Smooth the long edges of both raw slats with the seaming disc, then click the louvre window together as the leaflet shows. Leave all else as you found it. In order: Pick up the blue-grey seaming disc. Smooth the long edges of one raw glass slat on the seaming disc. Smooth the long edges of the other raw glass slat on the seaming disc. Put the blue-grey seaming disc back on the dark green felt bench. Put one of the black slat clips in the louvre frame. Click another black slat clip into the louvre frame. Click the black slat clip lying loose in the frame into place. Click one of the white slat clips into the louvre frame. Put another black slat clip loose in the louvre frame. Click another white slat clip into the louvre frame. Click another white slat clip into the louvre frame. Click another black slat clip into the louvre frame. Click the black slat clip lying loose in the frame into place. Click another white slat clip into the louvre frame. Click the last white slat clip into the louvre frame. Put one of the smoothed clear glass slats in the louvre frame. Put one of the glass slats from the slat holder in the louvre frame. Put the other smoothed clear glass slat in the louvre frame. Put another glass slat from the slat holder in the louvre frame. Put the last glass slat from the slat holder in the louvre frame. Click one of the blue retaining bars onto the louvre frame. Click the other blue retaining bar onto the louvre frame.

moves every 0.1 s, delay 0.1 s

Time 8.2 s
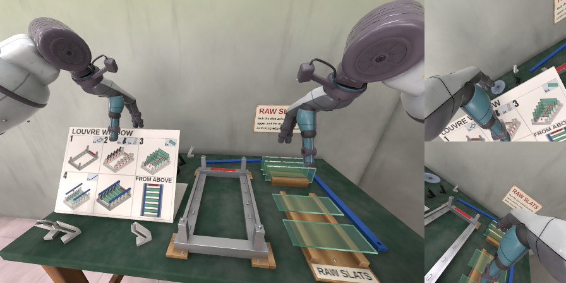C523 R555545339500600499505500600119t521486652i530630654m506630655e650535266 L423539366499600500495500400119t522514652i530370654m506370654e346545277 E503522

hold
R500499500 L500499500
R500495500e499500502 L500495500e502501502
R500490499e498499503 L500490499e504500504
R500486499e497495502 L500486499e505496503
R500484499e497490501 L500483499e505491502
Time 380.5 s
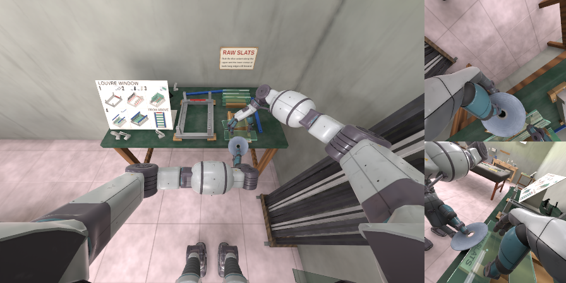C554 R539671390500598479401498488089t521501653i534611655m510610653e610596312 L541686362506507600503400507003t522458654i535432654m508437654e436634297 E500554

L560505504
L551505503t505465486i496512495m499510494
L513505503
L471505504
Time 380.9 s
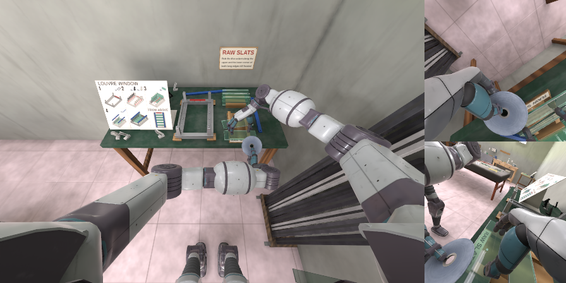C554 R539671390500598479401498488088t521502653i534611655m510611653e610595312 L559686362504507600503400507002t525458654i535433654m508437654e453634297 E500554

L444506505
L438506505e441496503
L438506505e442494501
L447505505e451494499
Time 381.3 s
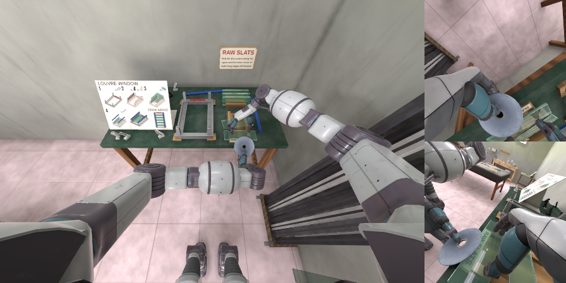C554 R539671390500598479401498488088t521502653i534611655m510611653e610595312 L539686361506507600504400507001t517456653i534433654m508436654e437634297 E500554

L485506505e489499500
L527506505
L554505505
L561504505i497515495
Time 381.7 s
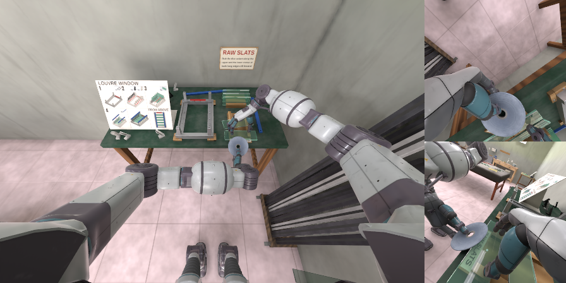C554 R540671390500598479401498488089t521501653i534611655m510609653e611596312 L538686361506507600503400507003t522457654i535432654m508436654e430633297 E500554

L561505504
L552505503t500465486
L514505503t499465486i495514495m499509495
L472506504
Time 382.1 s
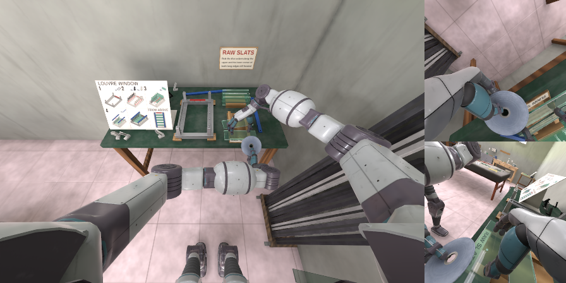C554 R539671390500598479401498488088t521502653i534611655m510611653e609595312 L558686362504507600503400506003t525458654i535432655m508437654e453634297 E500554

L444507505
L438506504i497515494m500508495
L438506504e442494501
L447505505t511467487
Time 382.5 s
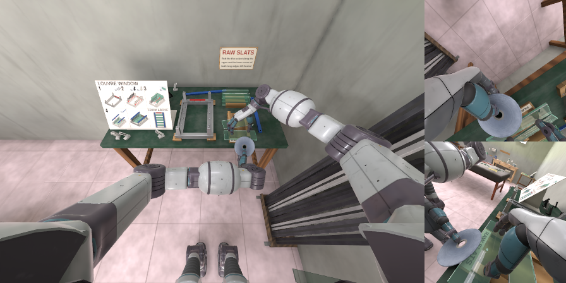C554 R539671390500598479401498488088t521502653i534611655m510611653e610596312 L536686361506508600503400507001t515456653i536432654m507436654e431634297 E500554

L485505505t512467487i496513495m500510495
L527506505
L554505504
L560504505
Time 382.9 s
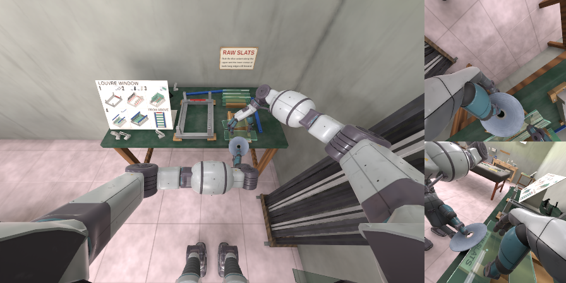C554 R540671390500598479401498488089t521501653i534611655m510610653e611596312 L538686362506507600503400507002t520457654i536431655m508436654e430633297 E500554

L560505504
L550505503
L513504503
L471505504
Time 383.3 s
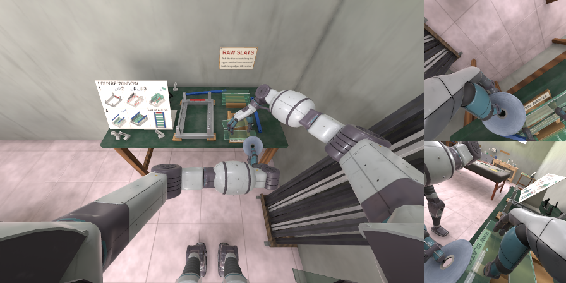C554 R539671390500598479401498488088t521503653i534611655m510611653e609595312 L558686362504507600503400507002t521456654i535432654m508436654e453634297 E500554

L444506504
L439506504
L439506505e443495501
L443506505e448493500
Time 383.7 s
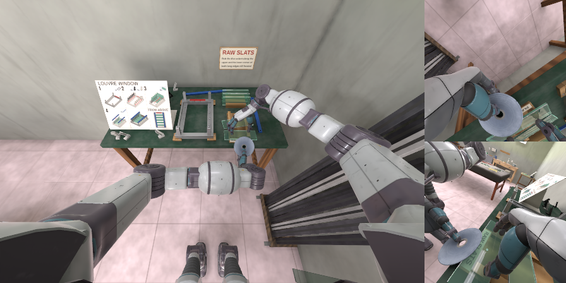C554 R539671390500598479401498488088t521502653i534611655m510610653e610596312 L539686361506508600503400507001t517456653i536432654m507436654e437634297 E500554

L462506505e467495500
L483505505t511468488i495515495
L496505505
hold
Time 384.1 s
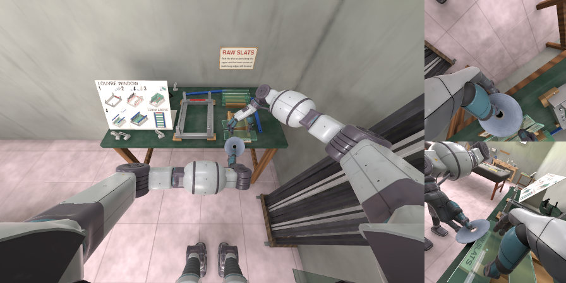C554 R539671390500598479401498488088t521502653i534611655m510611653e610595312 L527686361507507599504400507002t516456653i535431655m507436654e422632296 E500554

L501505505i496517493
L520505505
L542505505
L557505505
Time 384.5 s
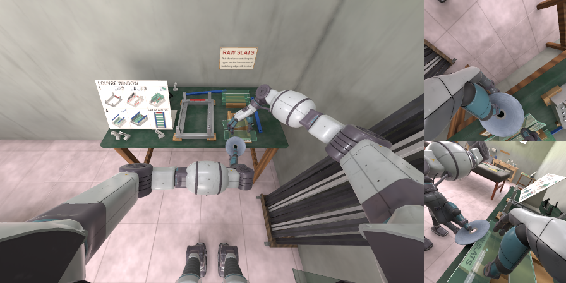C554 R540671390500598479401498488089t520501653i534611655m510610653e611596312 L535686361506507600503400507002t522457654i536432654m508437654e430633297 E500554

L561505504
L561505504t501465486i495514495m500508496
L556505503497500501500
L533503502502501501500t497465486
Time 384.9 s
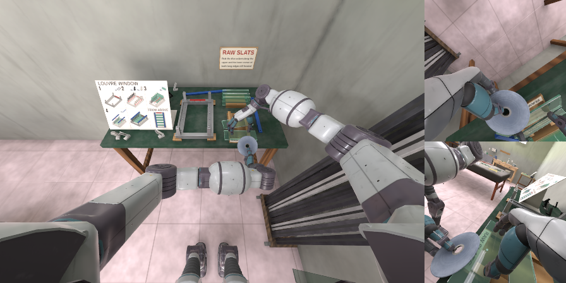C554 R539671390500598479401498488088t520502653i534611655m510610653e610596312 L557686362503506600503400506003t528458654i534432655m508437654e453634296 E500554

L508500500508501502500t496465486i497516494
L492499500511501502500
L490498499512501501500t499468487i498512495m500509495
L490496499514501501500
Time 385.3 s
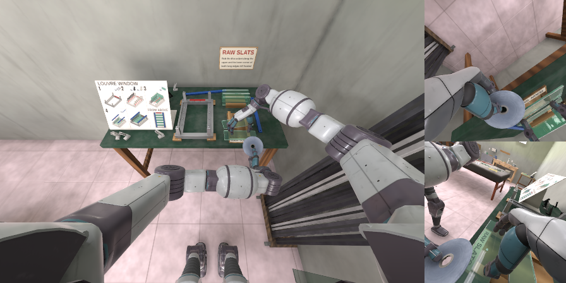C555 R539671390500598479401498488088t521502653i534611655m510611653e610595312 L558684361504492600505400492000t523453653i535435654m508436654e456635295 E500554

L491496495514501501500t499471488i496511495m499511493
L494501481509500501500e497504495
L498507465503500500500e499508489
L501509458499500500500
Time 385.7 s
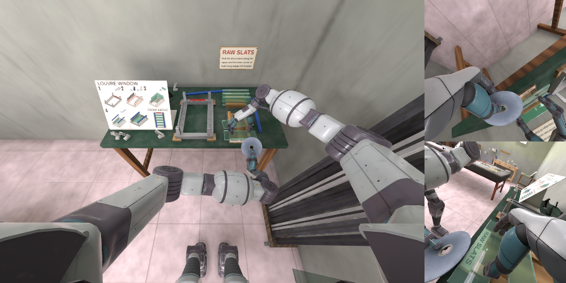C555 R539671390500598479401498488088t521502653i534611655m510611653e610595312 L555682353505477597505403476000t523453653i534434654m509436653e453637293 E500554

L500508462496500501500t498472488i497513494
L497503476491502501500
L493499489485503502500
L491495499482504502500
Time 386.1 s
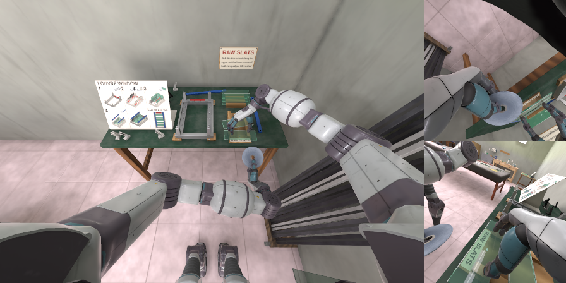C555 R539671390500598479401498488088t521502653i534611655m510611653e610595312 L553684341508488599506401488000t523453653i533434654m509436653e448639290 E500554

L492495501481504503500
L492496503481504503500
L492496504481504503500t497472488
L491496505481504502500
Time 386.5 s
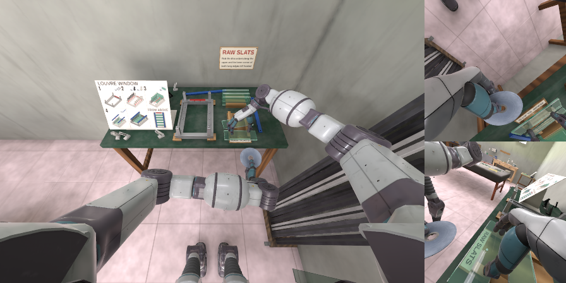C555 R539671390500598479401498488088t521502653i534611655m510611653e610595312 L551683341513512598509401511000t523453653i533434654m509436653e442638292 E500554

L492496507481504502500
L492496509481504503500
L492497510480504503500
L492497512480504503500t496472488i498513495
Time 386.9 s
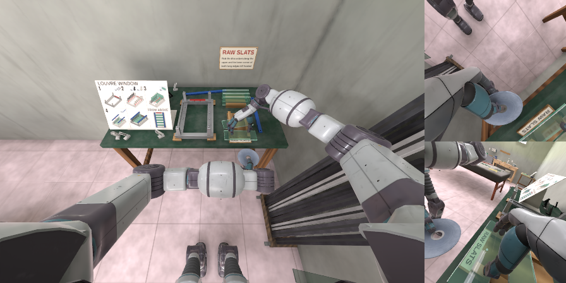C555 R539671390500598479401498488088t521502653i534611655m510611653e610595312 L547682342518541589514409539000t522453653i533434654m509436653e435633297 E500554

L492497514481504503500
L492498514481504503500
L493498513482503502500i497510496
L496499511488502501500
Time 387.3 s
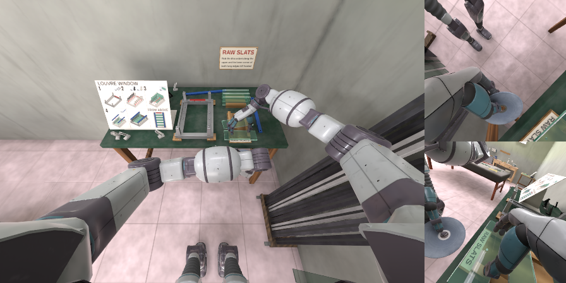C555 R539671390500598479401498488088t521502653i534611655m510611653e610595312 L543681345521563575520422560000t522453653i535435654m509436654e433629302 E500554

L499501506494501501500
hold
hold
Lt495472488
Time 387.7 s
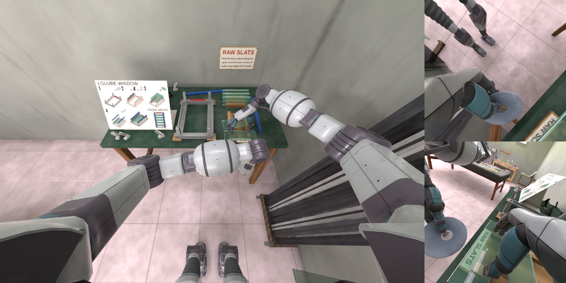C555 R539671390500598479401498488088t521502653i534611655m510611653e610595312 L543681346521567571521426563000t522453653i535434654m509436654e434628303 E500554

hold
L501502503
L501502504
L501502504
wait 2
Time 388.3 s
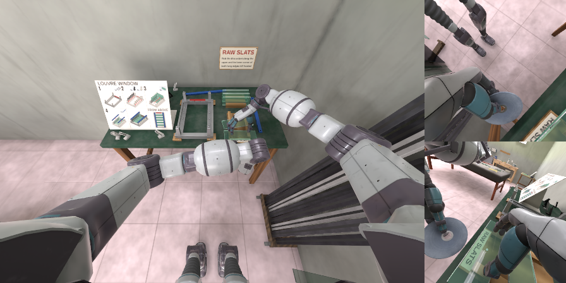C555 R539671390500598479401498488088t521502653i534611655m510611653e610595312 L543681347521567571521425563000t522453653i535435654m509436654e434628303 E500554

L501502502501500500500
L503503499507498499500
L505504495513496498500
L506505493516495497500t494472488
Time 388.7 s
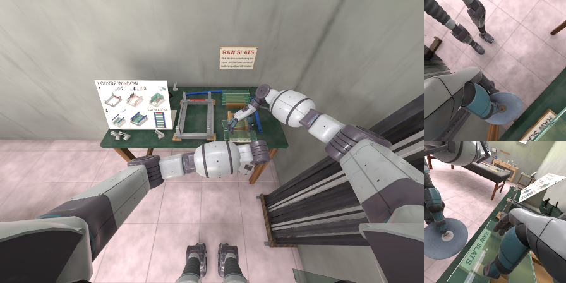C555 R539671390500598479401498488088t521502653i534611655m510611653e610595312 L544681346520560578518420557000t522453653i535435654m509436654e434630301 E500554

L506505494517495497500
L506506496518495497500
L507506497518495497500
L507506499518495497500
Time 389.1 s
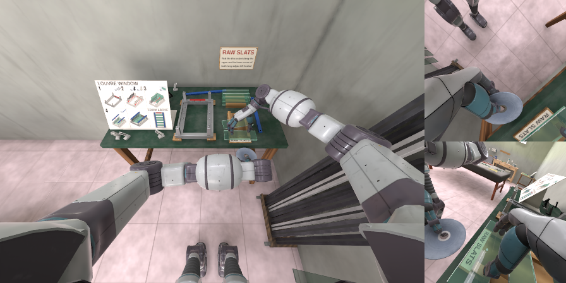C555 R539671390500598479401498488088t521502653i534611655m510611653e610595312 L546682345516538591511408536000t520452653i535435654m509435654e435633297 E500554

L506507501517495497500
L506508504517495497500
L506508505518495497500
L507508506518495497500
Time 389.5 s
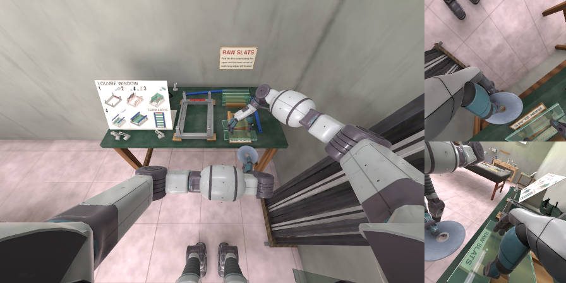C555 R539671390500598479401498488088t521502653i534611655m510611653e610595312 L548683346510513599506401513000t520452653i535435654m509435654e439636294 E500554

L506507508517495497500
L505504513513496498500
L503501518508498499500
L502497524504499499500
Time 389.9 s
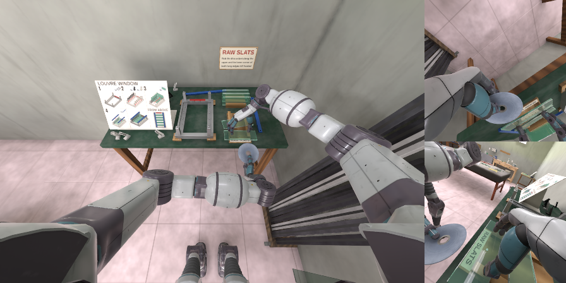C555 R539671390500598479401498488088t521502653i534611655m510611653e610595312 L549683351504494600503400494000t520452653i535435654m509435654e444638292 E500554

L501497526500500500500
L501502522495500500500
L501510516490500500500
L501515512488500500500
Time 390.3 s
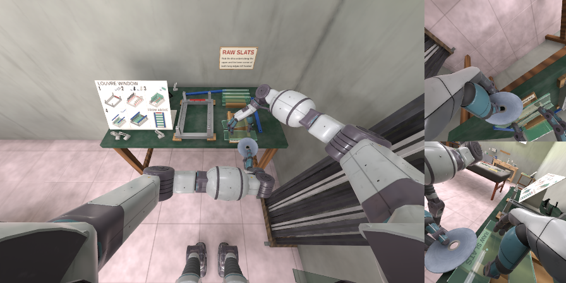C555 R539671390500598479401498488088t521502653i534611655m510611653e610595312 L550683359504499600502400499000t520452653i535434654m509435654e445636295 E500554

L503515512488500501500
L518512511
L529509508
L507507506496500502500i496515494m499510495
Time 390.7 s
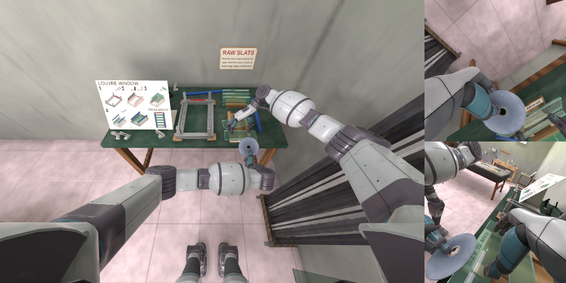C554 R539671390500598479401498488089t520501653i534611655m510610653e610596312 L556686361503506600501400506002t519456654i535431655m509436653e451635296 E500554

L471507505
L445507506
L446506505t505468488i496513496
L484504505t511469489i496512496m498512494
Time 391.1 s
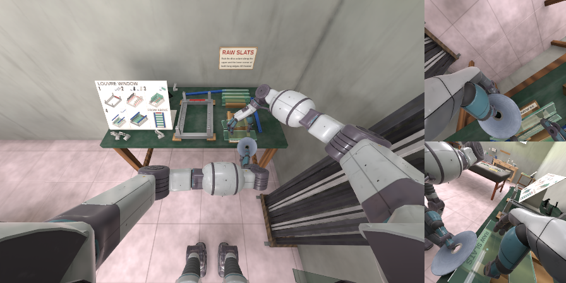C555 R539671390501598479401498488088t520502653i534611655m510610653e610595312 L541687361505507600502400507000t505454651i535434654m509435654e436635295 E500554

L528504505t516471490m498514492
L556503504t519471490i496512495
L554503505m499513493
L515504504e517497503
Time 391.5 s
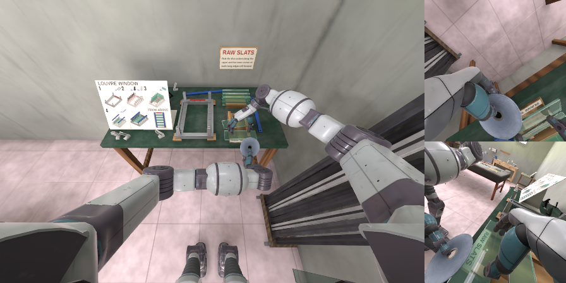C554 R539671390500598479401498488088t520503653i534611655m510611653e609595312 L555687361505507600502400507001t510456652i534433654m509436654e450635295 E500554

L470505504t514468489i497514495m498513493
L442505505
L441505505t519468489i497512495m498514492
L461504506
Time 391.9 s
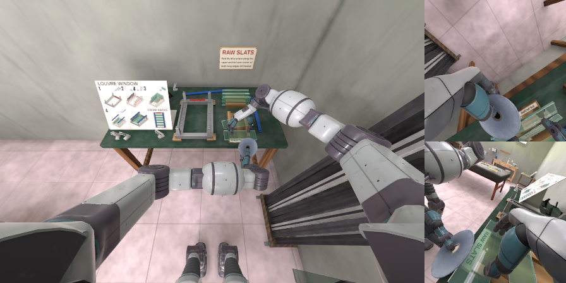C554 R539671390500598479401498488088t520502653i534611655m510611653e610595312 L543687361505508600502400508000t507455652i535434654m509435654e441635296 E500554

Lt521468489
hold
L498505506497497501500t523468489m497515491
hold
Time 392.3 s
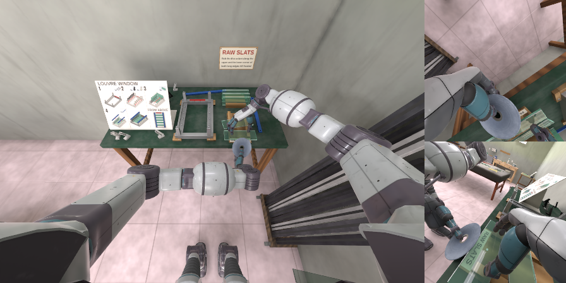C554 R539671390500598479401498488088t520503653i534611655m510611653e610595312 L536687361506508600503400507000t508455652i534435654m507435654e431634296 E500554

Lt524468489i497513495m500512493
L501504506t524467488m505506496
L520504506t525467488m504508495
L541504506i495514494m501513492
